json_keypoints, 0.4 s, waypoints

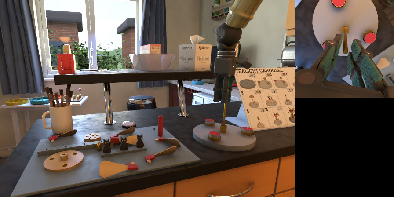R 476 -655 166, 1 -1 -100, 22 98 0, 22. Base. Camera 390 101 311, 47 -86 -21, -88 -48 0
{"arm": {"points": [474.3, -654.1, 286.0, 471.2, -675.0, 166.0, 480.2, -634.4, 165.9]}, "base": [0.0, 0.0, 0.000]}

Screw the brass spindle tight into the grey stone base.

{"arm": {"points": [472.5, -645.6, 286.1, 483.6, -663.5, 166.2, 464.1, -626.7, 166.1]}}
